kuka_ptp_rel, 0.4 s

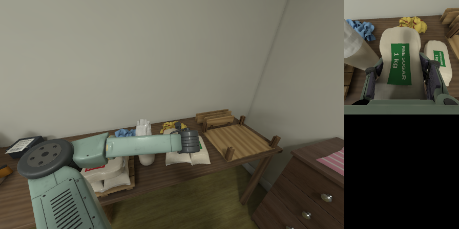R joints -33 103 83 134 124 89 -94, 685 -227 164, 74 -12 -66, -17 -99 -1, 74. Torso joints 602. Base. Camera 241 -34 598, 81 -32 -48, -37 -93 0

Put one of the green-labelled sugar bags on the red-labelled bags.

PTP_REL {A1 -3.29, A2 5.13, A3 -15.60, A4 -0.78, A5 -13.57, A6 3.16, A7 6.61}
GRIP(70.0)
SET_torso({t1 -1.7})
